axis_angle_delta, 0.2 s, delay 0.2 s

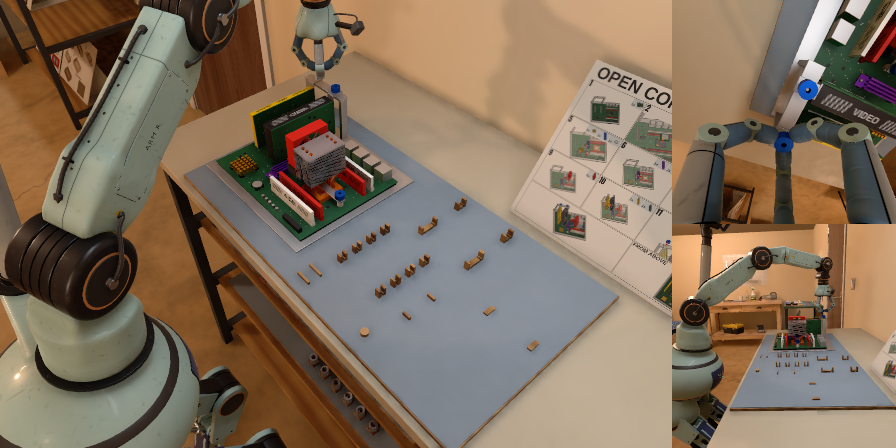R 565 253 145, 0 1 -100, -99 12 0, 14, tips 0 -16 131, 14 7 132, -13 7 132. Base. Camera -37 -581 726, 42 56 -71, 78 -63 -4

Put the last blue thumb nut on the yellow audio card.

position: -0.3 1.5 -0.1; rotation: 0.00 -0.02 1.00 15.3; gripper: 0.1; thumb: 0.0 0.3 -0.2; index: -0.6 -0.3 -0.3; middle: 0.7 -0.4 -0.4
base: 0.0 0.0 0.0
